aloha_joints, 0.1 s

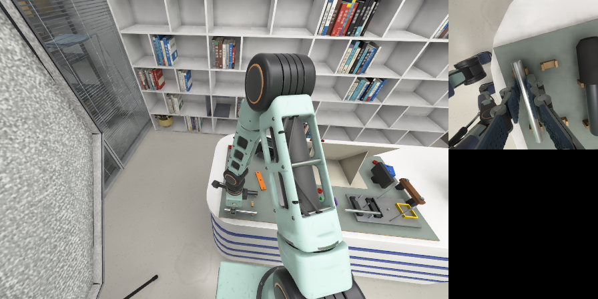R joints -17 44 7 129 -38 9 -30, 351 140 35, 0 0 -100, 100 0 0, 13. Torso joints 384. Base. Camera 0 144 787, 69 7 -72, 11 -99 0
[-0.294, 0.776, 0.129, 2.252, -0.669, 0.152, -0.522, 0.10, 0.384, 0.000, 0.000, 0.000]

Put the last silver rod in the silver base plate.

[-0.242, 0.717, 0.184, 2.271, -0.655, 0.205, -0.545, 0.00, 0.384, 0.000, 0.000, 0.000]
